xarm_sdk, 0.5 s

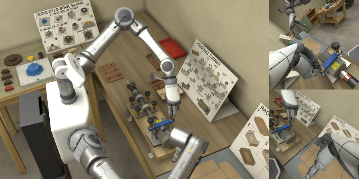R 477 -265 248, -22 12 -97, 89 43 -15, 104, tips 9 -10 133, 25 112 135, 6 113 135, -11 113 131. L 519 15 213, 0 0 -100, 10 100 0, 24, tips 15 -29 134, 26 -69 135, 7 -69 135, -11 -46 60. Base. Camera 127 -1173 1492, 14 73 -66, 96 -26 -9
right.set_servo_cartesian([477.2, -265.5, 247.8, -171.3, -11.6, 114.3])
right.set_gripper_position(850)
right.move_thumb(8.8, -10.0, 133.1)
right.move_index(24.9, 112.3, 134.9)
right.move_middle(6.5, 112.7, 135.3)
right.move_ring(-11.4, 113.1, 131.3)
left.set_servo_cartesian([518.5, 14.7, 213.5, 179.9, -0.1, 174.3])
left.set_gripper_position(200)
left.move_thumb(15.0, -28.6, 134.1)
left.move_index(26.3, -69.0, 135.3)
left.move_middle(7.0, -69.4, 135.0)
left.move_ring(-10.7, -46.2, 60.1)
base.move(0.0, 0.0, 0.0)

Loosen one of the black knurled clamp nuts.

right.set_servo_cartesian([477.2, -265.7, 247.7, -171.2, -11.5, 114.3])
right.move_thumb(8.8, -9.9, 133.1)
right.move_index(24.9, 112.2, 134.9)
right.move_middle(6.5, 112.7, 135.4)
right.move_ring(-11.4, 113.0, 131.4)
left.set_servo_cartesian([518.2, 14.8, 214.2, 180.3, -0.1, 169.1])
left.set_gripper_position(263)
left.move_thumb(13.7, -23.9, 134.0)
left.move_index(26.3, -74.2, 135.4)
left.move_middle(7.0, -74.5, 135.2)
left.move_ring(-10.6, -45.5, 60.2)
base.move(-0.1, 0.0, 0.0)
